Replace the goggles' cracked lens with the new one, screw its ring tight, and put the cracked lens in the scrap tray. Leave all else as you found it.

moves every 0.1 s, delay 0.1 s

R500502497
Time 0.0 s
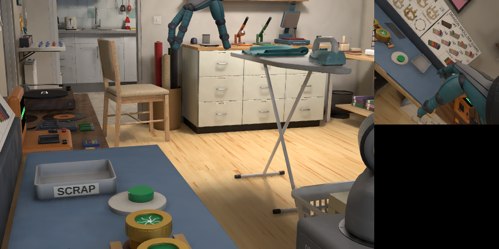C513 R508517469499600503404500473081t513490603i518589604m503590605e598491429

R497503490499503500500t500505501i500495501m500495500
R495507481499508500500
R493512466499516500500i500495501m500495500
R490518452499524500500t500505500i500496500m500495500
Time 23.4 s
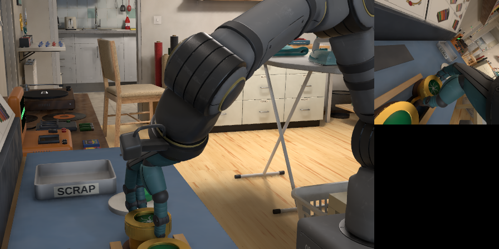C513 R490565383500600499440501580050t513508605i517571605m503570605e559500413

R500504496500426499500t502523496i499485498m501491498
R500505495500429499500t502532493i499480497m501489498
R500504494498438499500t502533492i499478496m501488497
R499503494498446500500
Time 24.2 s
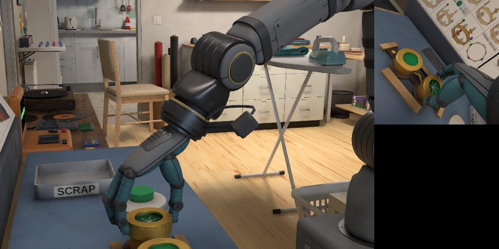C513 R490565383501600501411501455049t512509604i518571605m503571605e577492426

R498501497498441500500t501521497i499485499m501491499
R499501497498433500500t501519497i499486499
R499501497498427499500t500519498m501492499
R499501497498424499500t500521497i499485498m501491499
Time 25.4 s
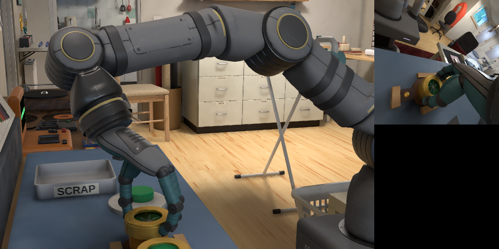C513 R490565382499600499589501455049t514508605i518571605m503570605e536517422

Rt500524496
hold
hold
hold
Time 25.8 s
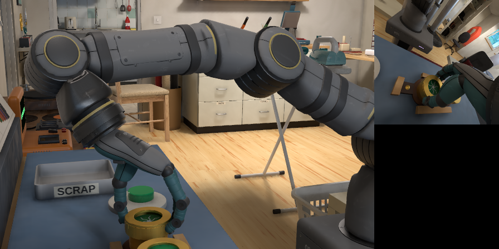C513 R490565383500600500597500476050t514508604i518571605m503570606e533522417

Rt500515498i499490499m501494499
Rt500504500i500498500m500499500
Rt500499500i500501500m500501500
Rt500499500i500501500m500501500
Rt500498500i500502500m500502500
Rt500498500i500502500m500503500
Rt499494500i500505500m500506500
Rt499496500i500504500m500504500
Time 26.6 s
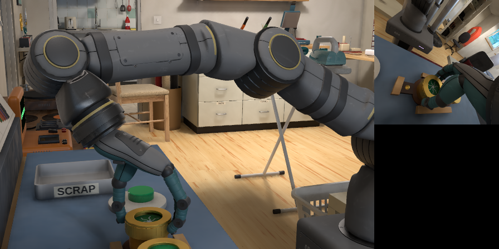C513 R490565383500600500597500477056t514505604i518574605m503573606e533523417

Rt499498500i500501500m500502500
Rt499501500
R499502498500506500500
R499502498500526500500
R499501499500547500500t500501500
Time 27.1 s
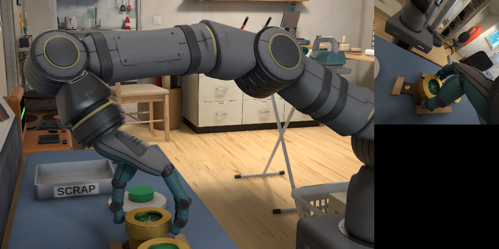C513 R490565382500600500597500474061t513502604i518576605m503576606e533522417

R500500499500564500500
R500500499500571500500
R500501499500574500500
R500501499500575500500
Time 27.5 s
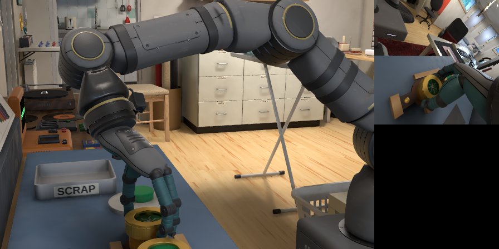C513 R490565382500600500563500422061t513503604i518576605m503576606e540511427

R500502500500576500500
R500502500500576500500
R499502500500576500500
R498502500500574500500
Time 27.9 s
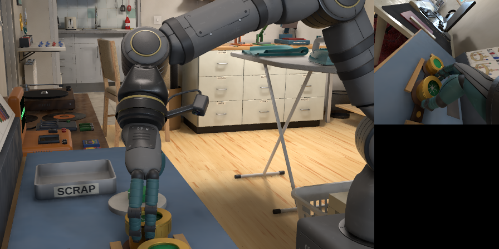C513 R490565382500600500488500401061t513503604i518576605m503576606e558498430

R498502498500568500500
R499502497500562499500
R499503495499558498500
R499503495499554499500
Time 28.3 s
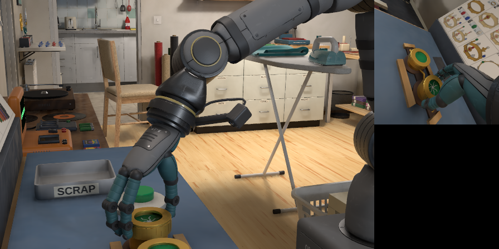C513 R490565383501600500425501433061t513503604i518576605m503576606e574492427

R499503494500550499500
R499502495502550500500
R499501495501555500500
R498501497501561502500
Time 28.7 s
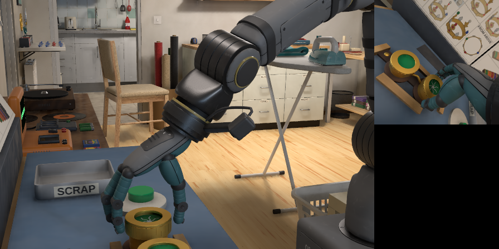C513 R490565383503600500402502480061t513503604i518576605m503576606e577492425

R498501498502566502500
R498501498502571502500e466512488
R498501498502573501500
R499501498501575501500
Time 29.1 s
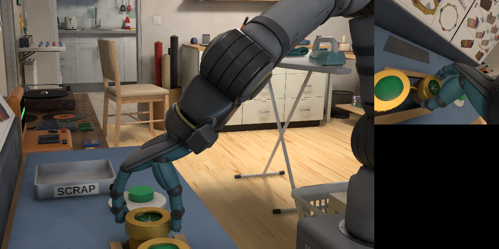C513 R490565383501600499412501548061t513503604i518576605m503576606e569494420

R500501498501575500500
R500502497501575500500
R500502497501575499500
R500502497501571499500
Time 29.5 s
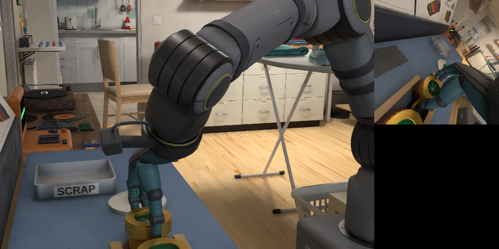C513 R490565383499600499473501596061t513503604i518576605m503576606e554504411

R500502497501552499500
R500502497501530499500
hold
R499501497500504499500
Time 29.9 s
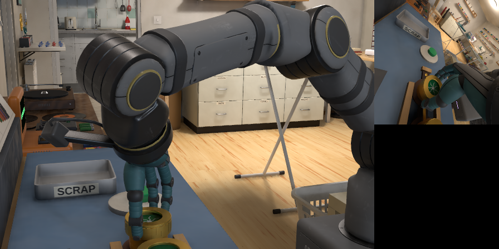C513 R490565383499600500527500596061t513503604i518576605m503576606e545515403

hold
hold
hold
Rt500503500i500497500m501497500
Rt500505500i500495500m501495500
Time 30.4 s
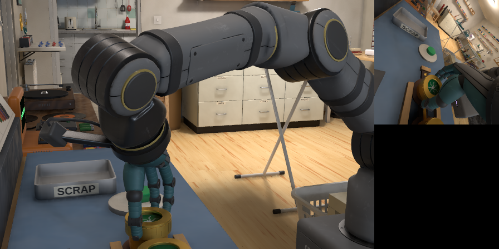C513 R490565383500600500528500596061t513503604i518576605m503576606e544516403

Rt500505500i500495500
Rt500505500i500495500m500495500
Rt499500500i499500500m500495500
Rt500501500i500499500m500500499
Rt501516499i499490500m500496499
Rt502531494i500480498m500491498
R498501498500497500500t503540489i499473495m500486497
R498502498500478500500
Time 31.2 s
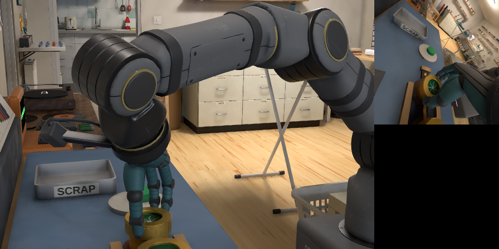C513 R490565383500600500528500596050t513508605i518572605m504571605e544516403

R498502498500457500500t503539488i499472494m500485497e523463531
R498502498500439500500t503537489i500473494m501486497
R499502498500430500500t503533492i500476496m501487498
R499502498501426500500t503528494i500480497m501490498
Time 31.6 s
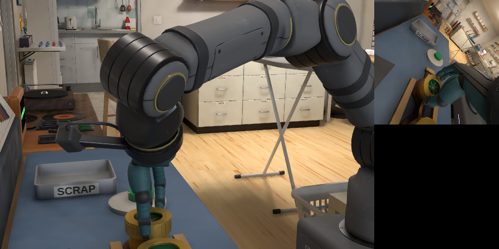C513 R490565383500600499495501600049t512509605i517571605m503570605e549509406

R499502497501425500500t503523496i499484498m500492499
R499502497501425500500t503518498i499488499m500494499
R499503497500426500500t503515498i500490499
R500504496500429499500t503514499m501495500
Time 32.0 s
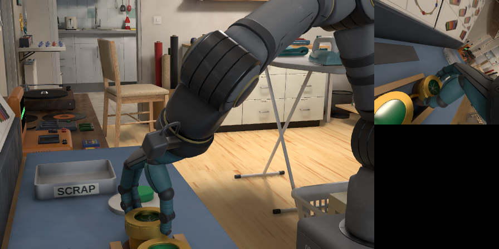C513 R490565383500600500426501567050t511508605i517571605m503570605e562497417

R500506495499431499500t503520497i500487499m501493499
R500505494498438499500t503528495i499481498m501491499
R499504494497445500500t504533492i499477496m501488497
R498504494498451501500t504533492i500475496m501487498
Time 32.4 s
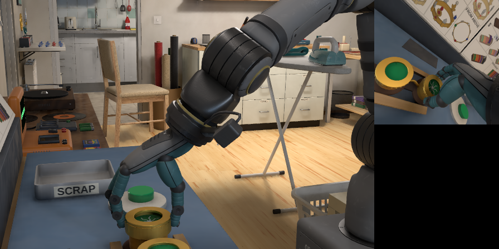C513 R490565383502600500400502498050t512509604i517572605m503571605e575492424

R497503495499452501500
R497503496500451501500t504532492i500476496
R498503497499449501500t505528494i499479497m500488498
R498502497499443499500t504526495i498481497m500489498
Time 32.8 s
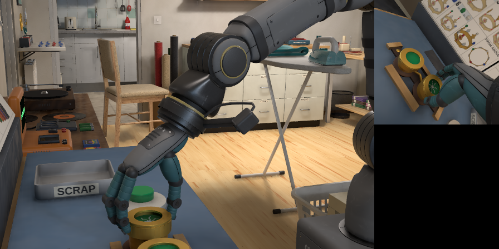C513 R490565383500600501416501446049t512510604i519572605m504571605e577492426

R499502496499435499500t503523496i499483498m500490499
R499502496499429499500t502521497i499484499m501491499
R499502496498426499500t501520497
R500502497498425498500m501492499
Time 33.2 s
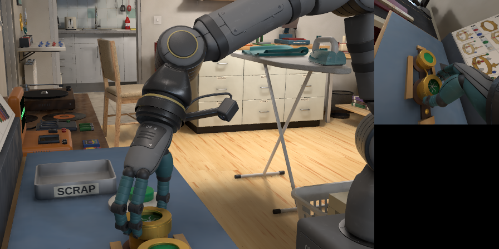C513 R490565383499600502465502406049t513509605i517572605m503570605e567494429

R500502497499425498500t501524496i500484498
R500503498499425498500t501528494i500482497m500492498
R499503499500425498500t502530493i500481497m500491498
R499503499500426498500
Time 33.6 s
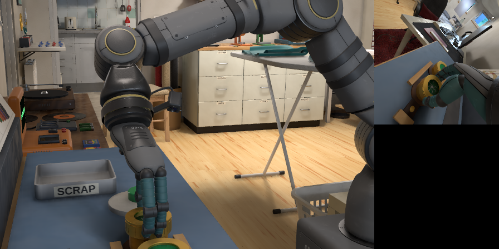C513 R490565382499600500542501409049t513507605i518570605m503569605e548504430

R499503499501427498500t501529494i500482497
R500501499501445498500t500527495i499483498m501492499
R500498499t500525496i499484498m501493499
R500497499501487499500t500523496i499485498
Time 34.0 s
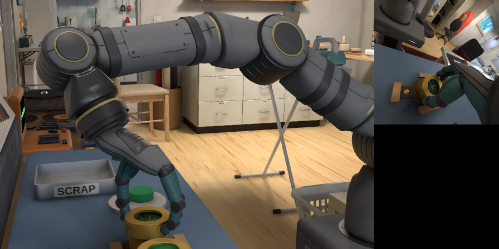C513 R490565382499600499593501464049t513508604i518571605m503569605e534520421

R500496499501497499500t501522497i500486499m500493499
R500497499t501521497
R499499499500501500500
R499500498500501500500t502522497
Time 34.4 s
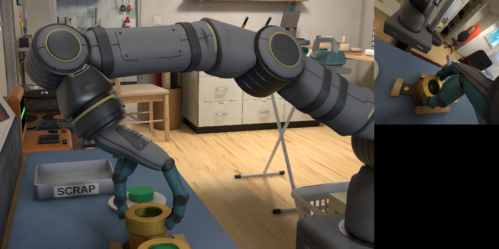C513 R490563383500600500597500474050t512508604i518571605m503570606e533522418

Rt502525496i499484498m501492498
Rt502526495i499483497
hold
hold
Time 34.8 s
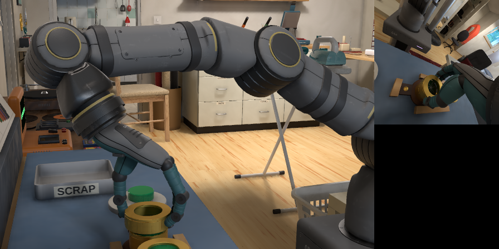C513 R490563382500600500596500473049t512508604i518571605m504570605e533522418

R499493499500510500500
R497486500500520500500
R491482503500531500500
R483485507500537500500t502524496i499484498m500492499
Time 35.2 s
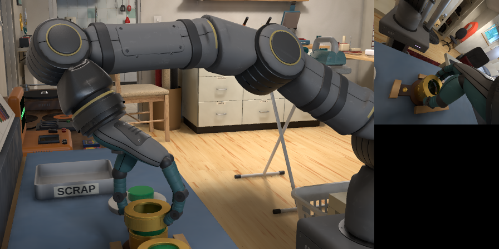C513 R490561382500600500594500466049t512509604i518571605m504570605e534521419

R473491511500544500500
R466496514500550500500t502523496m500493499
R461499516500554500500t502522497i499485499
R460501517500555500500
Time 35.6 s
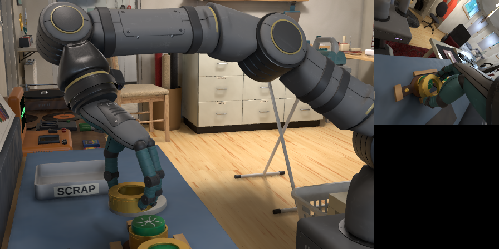C513 R483557385500600500571500430049t512508604i518571605m504570605e536517425

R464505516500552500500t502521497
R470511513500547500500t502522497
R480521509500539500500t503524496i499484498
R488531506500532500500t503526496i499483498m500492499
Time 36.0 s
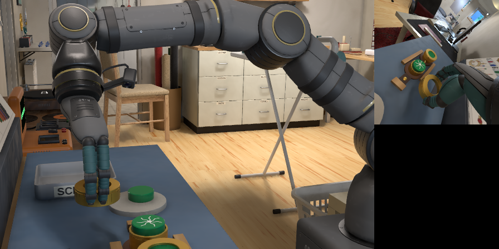C513 R472558390500600500523500403049t512508604i518571605m504570605e539512431

R494535502500521500500t503526495i499482497
R498534500
R499529499t502526495
R500523499
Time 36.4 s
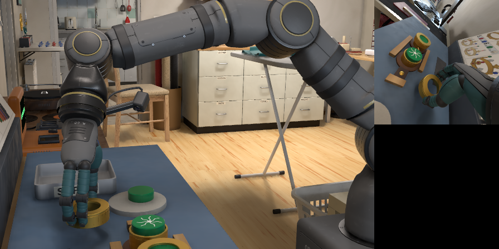C513 R468567392501600500495500400049t514508604i518571605m503569605e542509433

R500515499t501525496i499483498
hold
hold
Rt500524496i500484498m501493499
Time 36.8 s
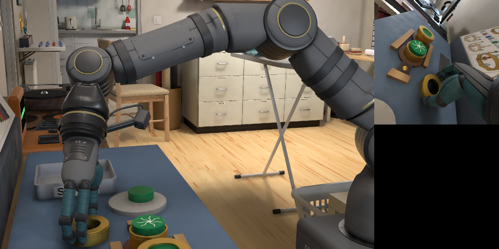C513 R468572392500600500494500400049t513508605i517571605m503569605e542510434

Rt500523496i500485498
Rm501494499
R501503498t501517498i499489499m500495499
Rt500506500i500496500m500498500
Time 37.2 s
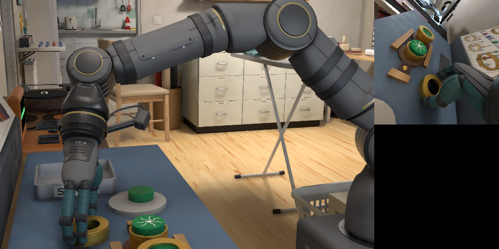C513 R468572392500600500494500400049t512508604i518571605m504569605e542510434

Rt500499500i500501500m500501500
Rt500499500
Rt501499500i500502500m500502500
Rt501498500i500502500m500502500
Rt501494500i500506500m500506500
Rt500496500i500504500m500504500
Rt500498500i500501500
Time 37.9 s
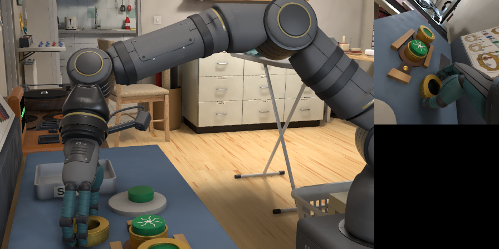C513 R468573392500600500494500400057t513504604i518575605m503573605e542510434

Rt500501500
R500500499
R500492499
R500483499500502500500
R500472498500509500500
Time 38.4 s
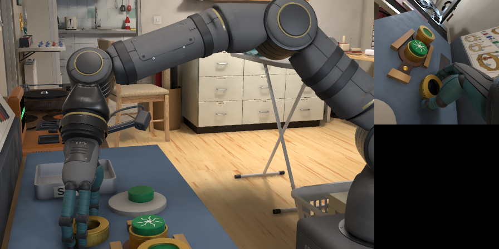C513 R468572392500600500494500400061t513502604i518576605m503576605e542510434

R502466497500517500500
R507468495500523500500
R515474492500527500500
R526484486501532500500
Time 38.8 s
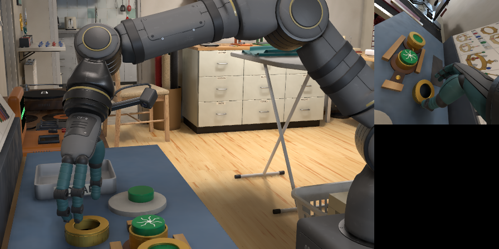C513 R469563392500600500481500402061t513502604i518576605m503576605e547505433

R537493481501538500500
R543499478501541500500
R543503479500540500500
R536508481500531499500
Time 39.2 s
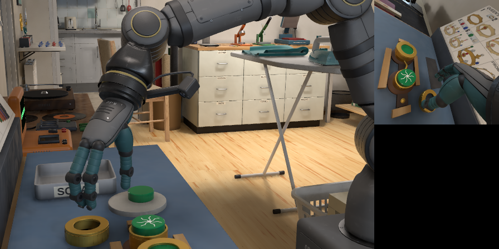C513 R478558387500600500447500415061t513502604i518576605m503576605e564495429

R528513485500521499500
R517518489
R509520493
R503519495
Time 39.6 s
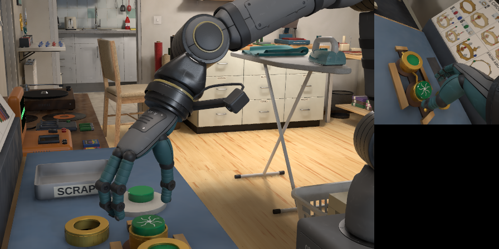C513 R489561383500600499425499433061t513502604i518576605m503576605e576492427

R500516496
R499511497
hold
hold
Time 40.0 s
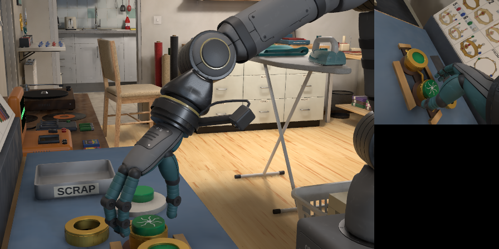C513 R490565382500600499425499434061t513502604i518576605m503576605e575492427

hold
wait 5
Rt500506500i500494500m500494500
Rt500511500i500488500m500489500
Rt500512500i500487500m500488500
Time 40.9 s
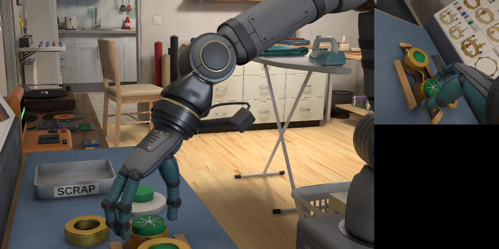C513 R490566382500600499425500434059t513503605i518575605m503575605e575492427

Rt500511500i500489500m500489500
Rt500505500i500495500m500494500
Rt500499500i500499500m500500499
R499503497t500505499i500496499m500499499
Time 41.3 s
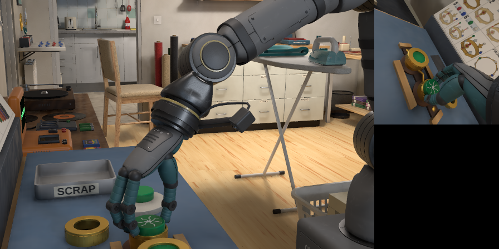C513 R490566382500600499425499434037t513513605i518563606m503563606e575492427

Rt501511498i500493499m500497499
R499497497t501513498i500492499m500496499
R499487498t501514498i499490498m500494499
R497478501501502499500i499489498m500493499
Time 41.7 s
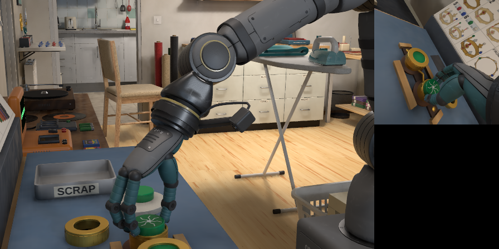C513 R490565382500600499425500434035t513515604i518562605m503563605e575492427

R493474507501504499500t501509499i499492499m500495500
R486477519501508499500i500493499
R477485532501513499500m501497499
R469493545501518500500
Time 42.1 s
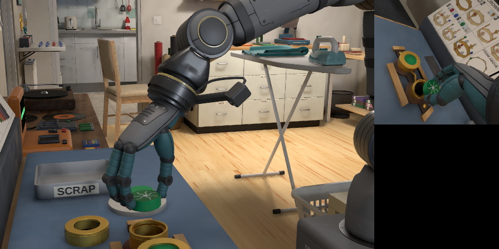C513 R488557386500600500422500438035t513514605i518562606m503561606e578491427

R463498555501521500500
R460501561500524500500
R459501564500525500500
R458502565501525500500t500511498
